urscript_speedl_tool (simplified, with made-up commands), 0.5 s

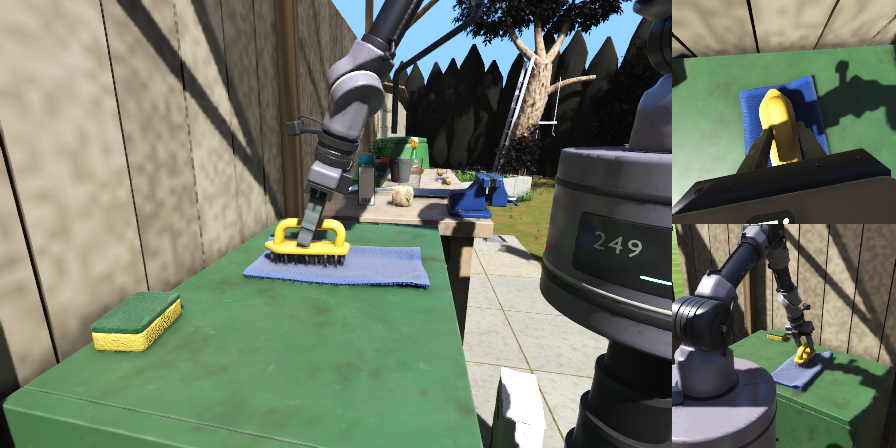R -54 182 615, -32 92 21, 15 -17 97, 43. Camera 251, 0 26 96, 100 1 0

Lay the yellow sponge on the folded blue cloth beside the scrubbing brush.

speedl(in_tool([0.002, -0.002, -0.040, 0.00, 0.00, 0.00]), a=5)
rq_move(123)
